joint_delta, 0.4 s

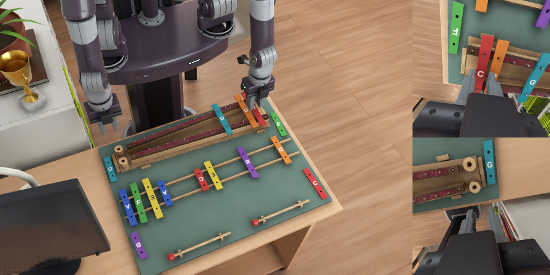R joints 20 0 30 136 0 13 -20, 255 -259 119, 1 0 -100, -1 -100 0, 26. L joints 5 7 40 118 1 16 -7, 323 212 87, 0 -1 -100, -1 -100 1, 25. Torso joints 648. Base. Camera 1063 -299 1189, -51 23 -83, 40 92 1

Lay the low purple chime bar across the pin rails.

R500500500500500500500500 L418590449377496584586511 B500500500
